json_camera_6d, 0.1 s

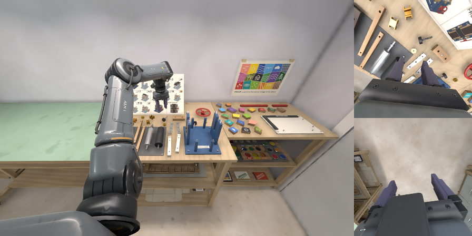R 298 504 -104, 0 80 60, 12 59 -80, 94. L -105 -74 851, 0 81 59, 85 -31 42, 46. Base. Head 83 36. Camera 603, 0 -80 -59
{"right": {"position": [0.298, 0.504, -0.104], "rotation": [0.993, -0.072, 0.097, 0.121, 0.591, -0.798], "gripper": 0.094}, "left": {"position": [-0.105, -0.074, 0.851], "rotation": [-0.525, -0.501, 0.688, 0.851, -0.312, 0.422], "gripper": 0.046}, "base": [0.000, 0.000, 0.000], "head": [1.449, 0.636]}

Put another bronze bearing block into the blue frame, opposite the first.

{"right": {"position": [0.299, 0.504, -0.104], "rotation": [0.993, -0.073, 0.097, 0.121, 0.590, -0.798], "gripper": 0.094}, "left": {"position": [-0.142, -0.077, 0.889], "rotation": [-0.624, -0.464, 0.628, 0.781, -0.369, 0.504], "gripper": 0.046}, "base": [0.000, 0.000, 0.000], "head": [1.448, 0.637]}
